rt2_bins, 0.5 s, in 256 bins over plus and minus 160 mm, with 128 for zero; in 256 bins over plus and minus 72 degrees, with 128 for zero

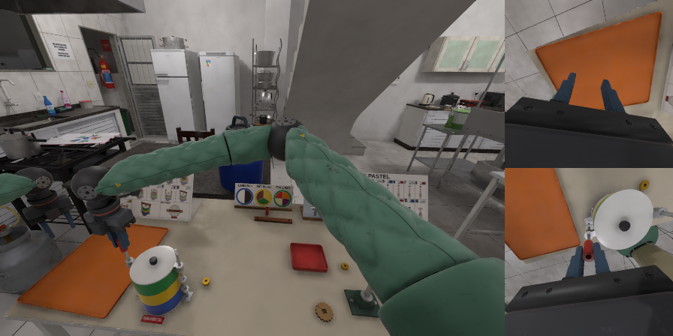R 633 278 249, 0 0 -100, -39 -92 1, 18. L 819 557 182, -1 0 -100, 66 -75 0, 48. Base. Camera 154 -12 710, 87 -20 -46, -22 -98 1

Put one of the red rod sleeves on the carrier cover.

0 128 126 122 128 128 128 255 128 128 128 128 128 128 144 128 128 128
